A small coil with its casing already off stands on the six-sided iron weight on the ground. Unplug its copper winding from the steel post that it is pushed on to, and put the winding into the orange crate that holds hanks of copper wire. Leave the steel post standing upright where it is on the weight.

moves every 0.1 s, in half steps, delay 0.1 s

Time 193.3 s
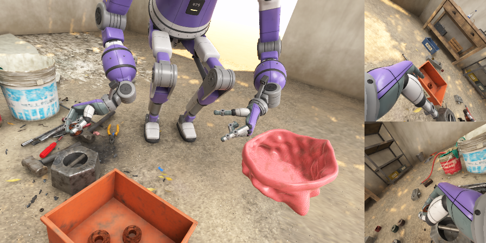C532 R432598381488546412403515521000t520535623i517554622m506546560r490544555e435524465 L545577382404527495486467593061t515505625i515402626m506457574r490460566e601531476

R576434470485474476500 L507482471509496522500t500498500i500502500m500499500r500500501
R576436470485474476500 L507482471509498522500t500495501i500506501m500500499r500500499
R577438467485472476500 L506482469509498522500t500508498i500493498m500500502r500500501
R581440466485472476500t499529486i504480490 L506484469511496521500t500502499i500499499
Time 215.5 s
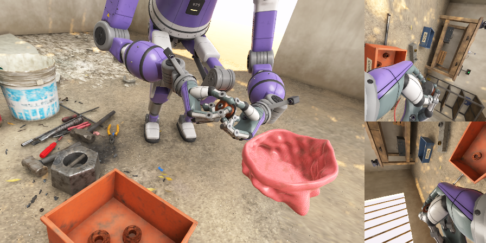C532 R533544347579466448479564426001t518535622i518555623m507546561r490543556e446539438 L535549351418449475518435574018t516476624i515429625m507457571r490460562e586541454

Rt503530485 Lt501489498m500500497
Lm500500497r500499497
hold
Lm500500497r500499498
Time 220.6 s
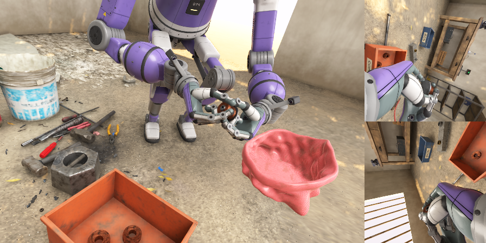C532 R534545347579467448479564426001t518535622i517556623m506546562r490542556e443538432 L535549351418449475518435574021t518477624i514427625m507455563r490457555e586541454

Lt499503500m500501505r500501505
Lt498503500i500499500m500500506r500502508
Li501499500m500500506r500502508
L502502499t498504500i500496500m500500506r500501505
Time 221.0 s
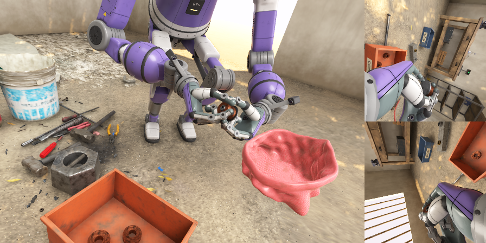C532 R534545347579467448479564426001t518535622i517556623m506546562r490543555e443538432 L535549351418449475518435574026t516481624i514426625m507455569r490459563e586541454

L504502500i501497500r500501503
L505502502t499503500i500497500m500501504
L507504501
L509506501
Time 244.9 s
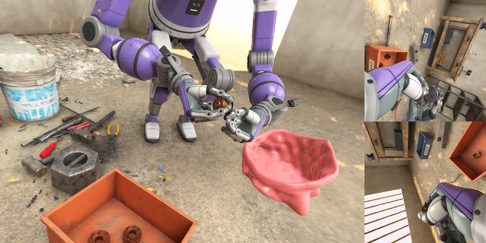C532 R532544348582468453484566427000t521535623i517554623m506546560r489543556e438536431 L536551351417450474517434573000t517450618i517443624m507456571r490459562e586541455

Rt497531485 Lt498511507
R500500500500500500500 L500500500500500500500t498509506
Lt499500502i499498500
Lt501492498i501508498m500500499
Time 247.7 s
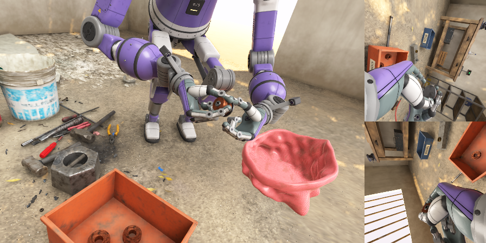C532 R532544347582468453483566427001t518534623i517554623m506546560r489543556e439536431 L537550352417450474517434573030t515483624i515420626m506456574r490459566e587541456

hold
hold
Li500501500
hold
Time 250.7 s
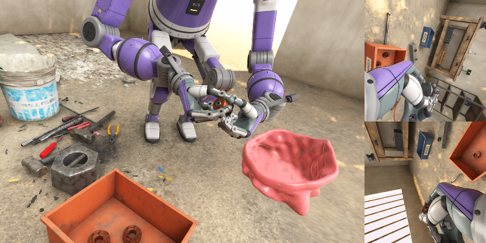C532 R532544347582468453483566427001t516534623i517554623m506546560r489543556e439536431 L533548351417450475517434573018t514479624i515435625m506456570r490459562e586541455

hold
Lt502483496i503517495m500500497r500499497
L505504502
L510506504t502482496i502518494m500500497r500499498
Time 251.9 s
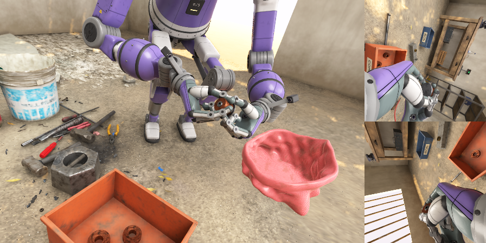C532 R533544348582468453484566427002t516533623i517554623m506546560r489543556e439537431 L535548352417449475518435574020t515479624i515435625m506455563r490457556e586541455

hold
hold
L516512502
L519512503
Rt504532485i505474485 L519512503
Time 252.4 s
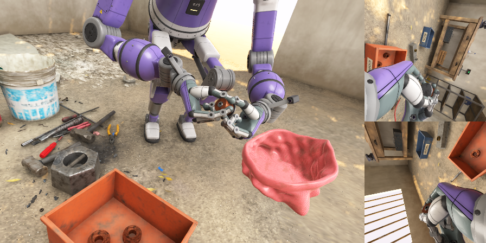C532 R534544348582468453484566427002t515533623i517554623m506546560r489543556e440537431 L535549352417449475518435574020t514480624i515435625m506455563r490457556e586541455

hold
hold
hold
L519512505
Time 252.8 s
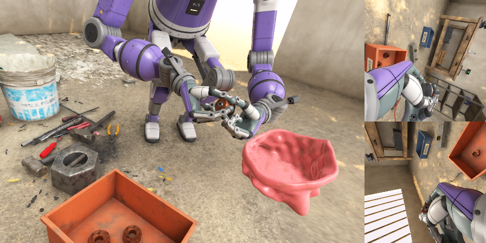C532 R534544348582468453484566427001t517533623i517553623m506546560r489543556e440537432 L535549352417449475518435574021t514480624i515434625m506455563r490457556e587541455

L522514506
hold
hold
Ri504477487 Lt501485496i503518494m500500499
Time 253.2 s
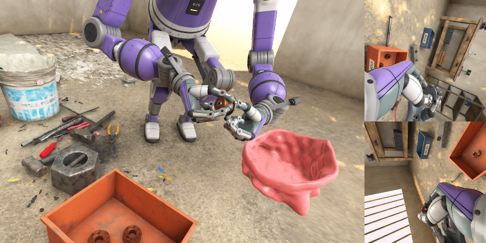C532 R532544347582468452484566427000t520534623i518552622m506546560r489543556e440537431 L538550352417450475517434574002t516467622i517445622m506455563r490457556e587541456

Lt500494499i501506499r500499500
Lt500495499
Lt499506503i498491505m500501512r500503510
Lt499503503i498493504
Lt499502503r500502509
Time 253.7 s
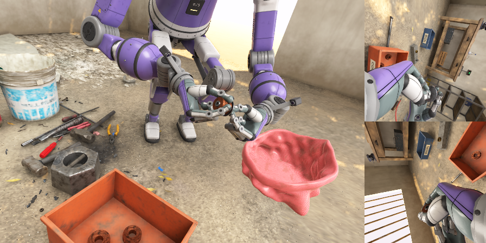C532 R532544347582468453483566427000t519534623i518552622m506546560r489543556e439536431 L538550352417450474517434573000t516463622i517450622m506456564r490458557e587541456

Rt499531486 Lt499497501i500501501
Lt500495500i501503500
Lt500494500i501504500
Lt500495500i500504500
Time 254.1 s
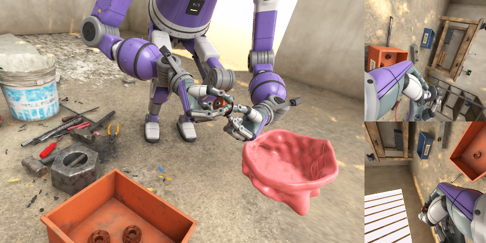C532 R532544347582468453483566427000t518534623i518552622m506546560r489543556e439536431 L538550352417450474517434573000t515463624i517446625m506456574r490460566e587541456

Lt500495500i500503500
Lt500495498i500505498
Lt501487495i502513495m500500497r500500497
hold
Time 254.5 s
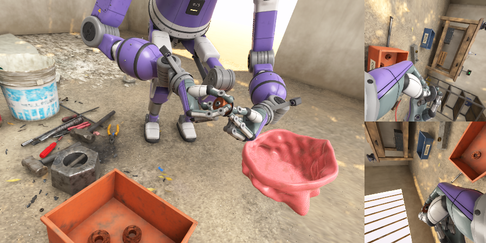C532 R532544347582468453483566427000t518534623i518552622m506546560r489543556e439536431 L538550352417450474517434573000t515460625i516448626m506456574r490460566e587541456

Lt501490497i502509497
Lt501499499i500501499m500500501r500500501
Lt500508500i499491500m500500502r500500502
Lt500511500i498489500m500500503r500500503
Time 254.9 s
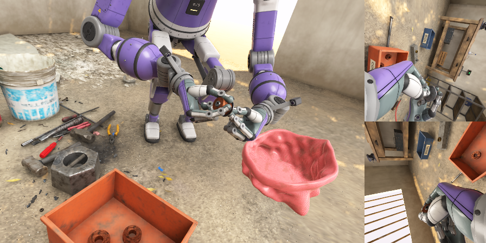C532 R532544347582468453483566427000t518534623i518552622m506546560r489543556e439536431 L538550352417450474517434573000t515459624i517448626m506456572r490460564e587541456

Lt500509500
Lr500500501
hold
Li500499500
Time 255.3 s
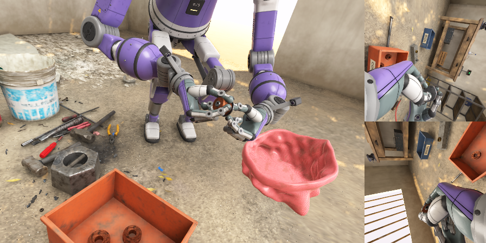C532 R532544347582468453483566427000t518534623i518552622m506546560r489543556e439536431 L538550352417450474517434573007t515469624i515438626m506456575r490460566e587541456

Lt500506500i499493500
Lt500505500i500494500
L498498501t500506500i500494500
L496496502t500504500i500495500
Lt500505500i499494500
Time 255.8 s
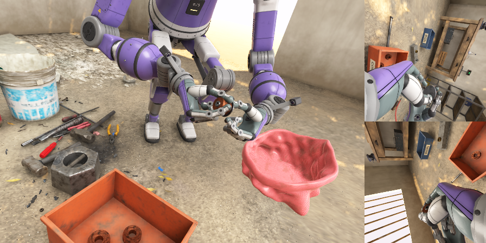C532 R532544347582468453483566427000t518534623i518552622m506546560r489543556e439536431 L538550353417450475517434573016t515475624i515432625m506456575r490460566e587541456

Lt500509500i499491500
Li500493500
hold
hold
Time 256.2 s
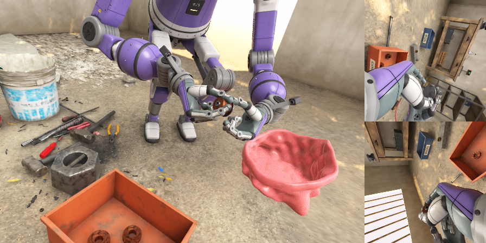C532 R532544347582468453483566427000t518534623i518552622m506546560r489543556e439536431 L538550353417450474517434573029t515483624i515423626m506456575r490460566e587540456

hold
Li500501500
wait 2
L498496501505496491500
L494492500511490485500
L489490500511490485500
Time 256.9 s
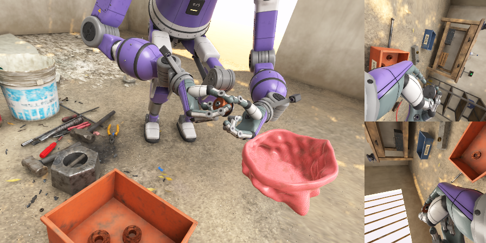C532 R532544347582468453483566427000t518534623i518552622m506546560r489543556e439536431 L537550353416454471513432572030t515484624i515423626m506456575r490460566e589540457

L487490499506494489500
L488490497
L490492496502498499500
L490496498
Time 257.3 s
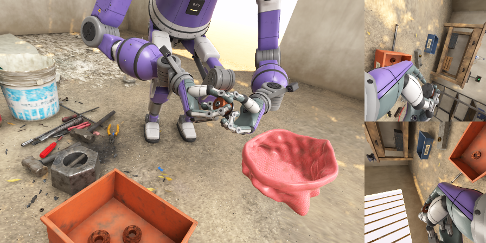C532 R532544347582468453483566427000t518534623i518552622m506546560r489543556e439536431 L534548352414461466505428569030t515484624i515423626m506456575r490460566e594538458

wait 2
Lt500498501i500503500
Lt500496501i500505500
Lt500495501i500506500
Lt500495500i500506500
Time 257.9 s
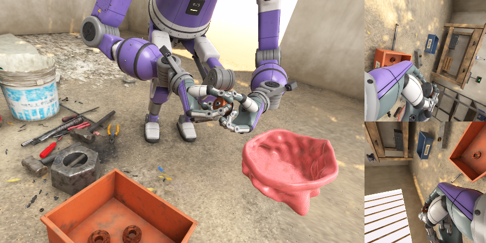C532 R532544347582468453483566427000t518534623i518552622m506546560r489543556e439536431 L534547352415461466505428569026t515482625i515426626m506456575r490460566e594538457

Lt500495500i500506500
Lt500495500i500506500
Lt500498499i500503499
Lt501491498i501509498m500500498r500500498
Lt501483496i502516495m500500497r500500497
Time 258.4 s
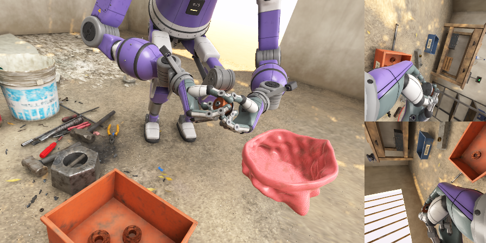C532 R532544347582468453484566427000t518534623i518552622m506546560r489543556e439536431 L534547352415461466505428569021t515479625i515430626m506456575r490460566e594538457

Lt502479495i503520494
Lm500500497r500500497
Lt502479494m500500497r500500497
Lt502479495m500500497
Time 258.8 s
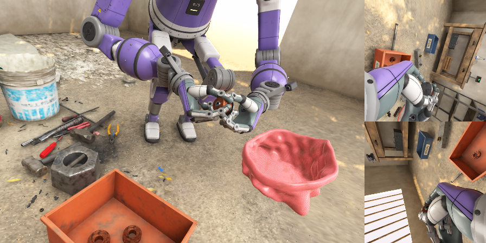C532 R532544347582468453484566427000t519535623i518552622m506546560r489543556e439536431 L533547352415461466505428569018t515477624i516433625m507456571r490460563e594538457

Lm500500497r500500497
hold
Lt502477494i502520494m500500497r500499497
L505504502t502475493i503522493m500500497r500499497
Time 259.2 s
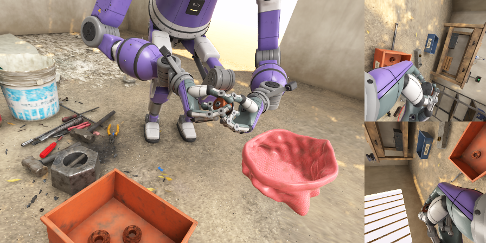C532 R532544347582468453484566427000t519535623i518552622m506546560r489543556e439536431 L533547352415460466506428569018t515477624i516433625m507456568r490460559e594538457

L510506504m500500497
Rt498530486 L515508505m500500497r500499498
L519510505
L522512506
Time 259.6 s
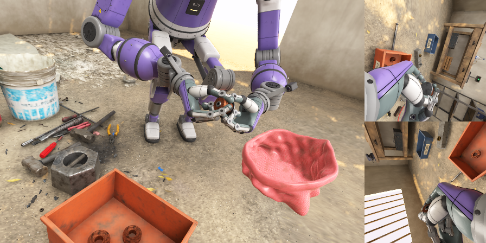C532 R533544348582468453484566427000t518535623i518552622m506546560r489543556e439536431 L534548352415460466506428569017t515477624i516433625m507456564r490458557e594538458

L522512506
Rt502531486 L521510504
L519510503
hold
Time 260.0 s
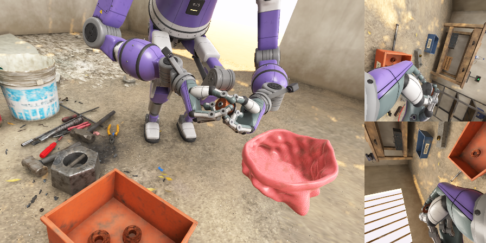C532 R534544348582468453484566427000t516534623i518552622m506546560r489543556e440537431 L535548353415460467506428570018t514476624i516432626m507456563r490458556e594538459

hold
L519510505t503475492i503525491m500499500r499499500
L522512506t503474492i503526491
hold
L521512504i502526490
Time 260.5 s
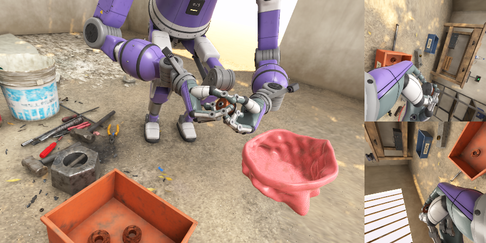C532 R534544348582468453484566427000t516534623i518552622m506546560r489543556e440537432 L536548353415460467506428570018t514477624i517432626m507455563r489457556e594538459

hold
hold
L521512504t503472491i503528489
L524514505
Lt503471490i504529489
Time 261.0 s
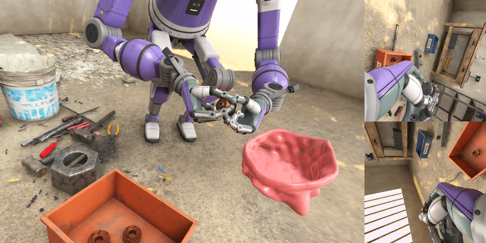C532 R534544349582468453484567427000t516534623i518552622m506546560r489543556e440537432 L536548353415460467506429570019t514477624i515432626m507455563r489457556e594538459

hold
hold
L524514505
hold
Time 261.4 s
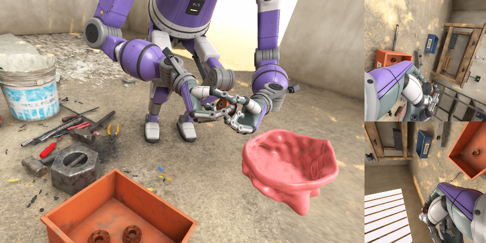C532 R534544349582468453484566427000t516534623i518552622m506546560r489543556e440537432 L537549353415460467506429570018t514476624i516432626m507455563r489457556e594538459

L524514505
hold
hold
hold
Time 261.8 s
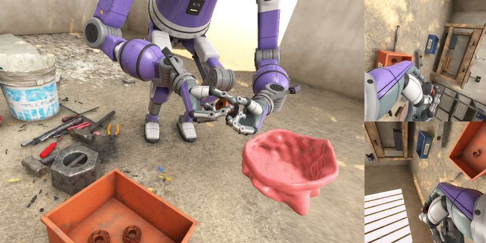C532 R534544348582468453484566427000t516534623i518552622m506546560r489543556e440537432 L538549354415460466506428569017t514475624i516432626m507455563r489457556e594538460

R487494495
R487494495
R489494494
R489494494 Lt504473491i503524490
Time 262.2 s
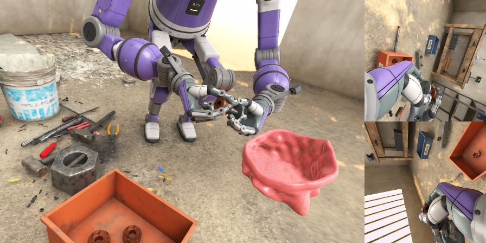C532 R532543347582468453483566427000t517534623i518552622m506546560r489543556e439536431 L539550354415461466505428569002t515466622i518444622m507455563r489457556e595538460

R493498499 Li502518492
R493498499
R495498498
R495496498
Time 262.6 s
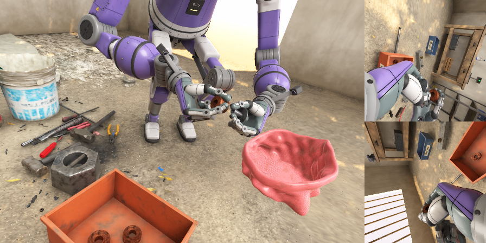C532 R530543347582468453483566427000t518534623i518552622m506546560r489543556e437535430 L540550354415461466505428569002t514466622i516443622m507455563r489457556e595538461

R495496498
R495498498
R495498498
R495498498
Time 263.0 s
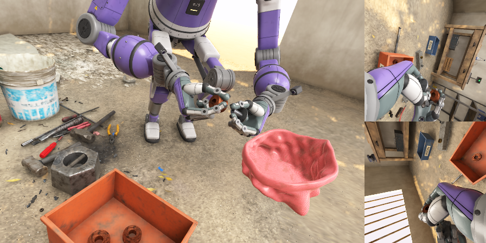C532 R529542346582468453483566427000t518534623i518552622m506546560r489543556e435535430 L540550354415461466505428569002t515466622i517443622m507455563r489457556e595538461

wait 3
Lt503483494i502514495
Lt502487496i501510497
Lt502489497i501508498
Lt502491498i501507498
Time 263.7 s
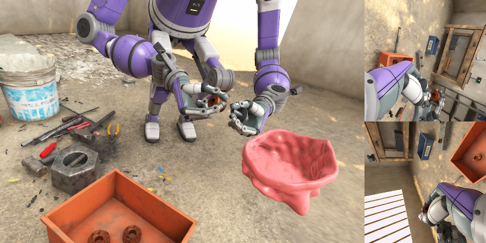C532 R529542346582468453483566427000t518534623i518552622m506546560r489543556e435534430 L540550354415461466505428569003t514466622i516442623m507455563r489457556e595538461

Lt502493498i501506498
Rt500532485 Li501505499
R499500498502500499500 Lt501494499
R491506493509504492500 Li500504499
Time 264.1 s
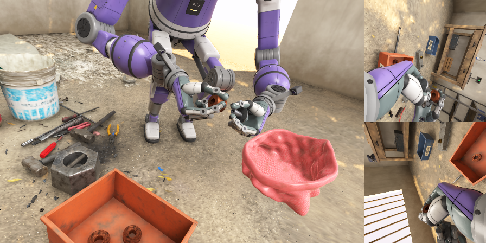C532 R529542346582468453484566427000t517534623i518552622m506546560r489543556e435534430 L540550354415461466505428569004t515467622i516441624m507455563r489457556e595538461

R480516484520510481500 Lt500495499
R468528476532516467500 Lt500493498i501507498
R458534472541522459500
R452540473544526455500
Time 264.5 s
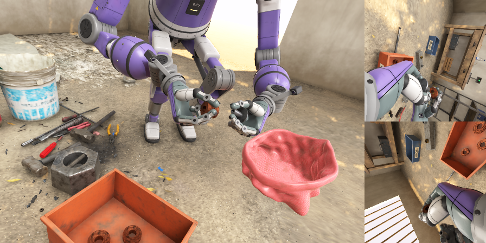C532 R521547341568463437493583445000t517534623i518552622m506546560r489543556e437535433 L540550354415461466505428569004t515467623i516441624m507455563r489457556e595538461

R452542473543528453500
R450542475541528452500 Lt500493499
R449544478541530452500
R450544480539532453500
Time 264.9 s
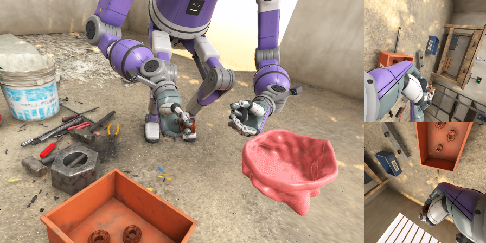C532 R509557334539468414517594472000t517534623i518552622m506546560r489543556e440536437 L540550354415461466505428569004t515467623i516441624m507455563r489457556e595538461

R452544484537532454500
R451546488536534452500
R453546492536536452500e526508520
R454546494534536453500t499532485i504477487
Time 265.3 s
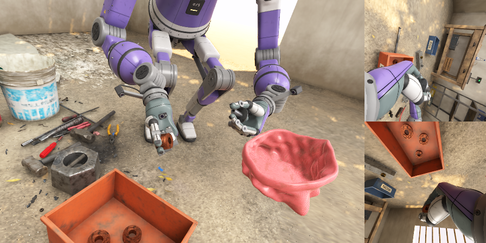C532 R499566331510482402543590488000t518534623i518552622m506546560r489543556e443537439 L540550354415461466505428569004t514467623i516441624m507455563r489457556e595538461

R455544497532536454500
R457544501530540453500
R460544504529540455500
R461544506528542453500
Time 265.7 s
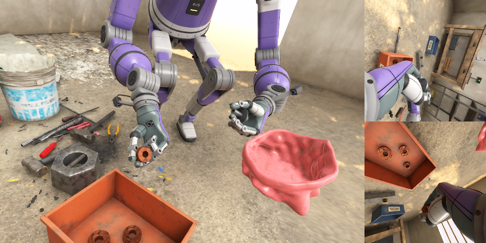C532 R488577331479508402569571491000t517534623i518551622m506546560r489543556e448539442 L540550354415461466505428569004t514467623i516441624m507455563r489457556e595538461

R464542507528542453500e519504505
R467540510526544454500e508502499
R470536511524544455500e500502494
R471536514524546455500e500502496 Li501506499
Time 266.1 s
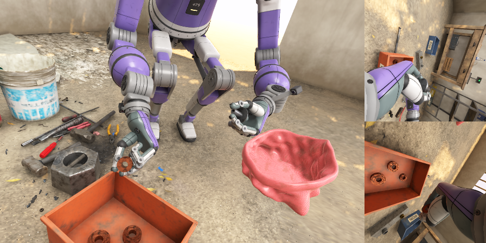C532 R479587333458537417585547478000t517534623i518551622m506546560r489543556e452540443 L540550354415461466505428569004t514467623i516441624m507455563r489457556e595538461

R472536516524548455500e500500496
R478532514521546456500e500500494
R480530515521548456500e500500494
R483528516521550456500e497500493
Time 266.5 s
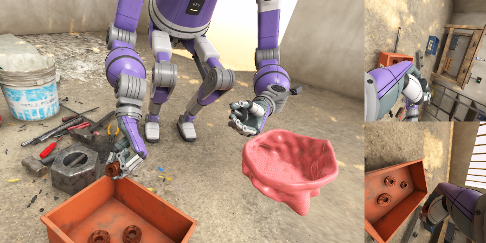C532 R473597338451569446584521449000t517534623i518551622m506546560r489543556e452540442 L540550354415461466505428569004t514467623i517441624m507455563r489457556e595538461

R485526515519550457500e500502494
R487524516518550460500e498502494
R489522515518550460500e498500494
R491520515517552458500e500500494
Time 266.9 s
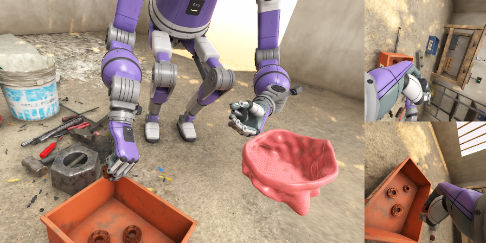C532 R470603343461588475563506422000t517534623i518551622m506546560r489543556e452540441 L540550354415461466505428569004t514467623i517441624m507455563r489457556e595538461

R495518513518554460500e505502496
R499514513516554461500e500502496
R500512511514552461500e494498496
R502510510513544469500e499500498
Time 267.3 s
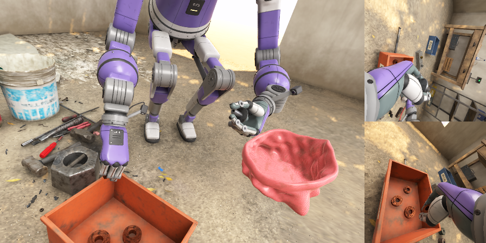C532 R471606346480598495533502406000t517534623i518551622m506546560r489543556e452540440 L540550354415461466505428569004t514467623i517441624m507455563r489457556e595538460

R502506506508532479500e504500498
R503502503503516488500t498532485
hold
R500498500500500500500
